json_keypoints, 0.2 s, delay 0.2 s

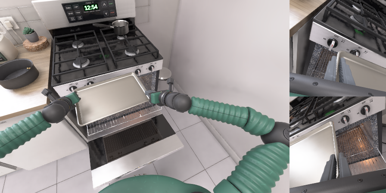R 594 -83 908, 74 40 -54, 32 -91 -25, 9. L 623 334 906, 83 15 -54, 32 -92 24, 9. Base. Camera 111 -8 1453, 64 -7 -76, -11 -99 0
{"right": {"points": [505.0, -131.5, 972.8, 589.0, -69.6, 911.8, 598.4, -96.4, 904.6]}, "left": {"points": [523.6, 316.5, 971.4, 627.5, 321.1, 909.8, 618.1, 347.9, 902.8]}, "base": [0.0, 0.0, 0.000]}

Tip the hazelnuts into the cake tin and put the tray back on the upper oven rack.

{"right": {"points": [512.1, -161.0, 875.1, 599.5, -105.8, 813.4, 605.7, -124.6, 808.6]}, "left": {"points": [539.2, 286.7, 875.2, 641.5, 293.3, 812.0, 635.5, 311.8, 807.3]}, "base": [0.1, -0.2, 0.000]}
